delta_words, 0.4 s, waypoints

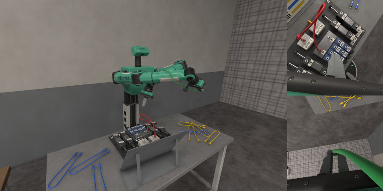R 442 250 993, 64 64 43, -55 0 83, 12. L 5 404 1070, -29 93 -25, -85 -13 51, 0. Base. Camera 706, 0 29 96, 100 -1 0

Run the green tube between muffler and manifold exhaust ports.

R right 3 down 8 away 2 tipaway 0 close 12 L right 0 B500500500
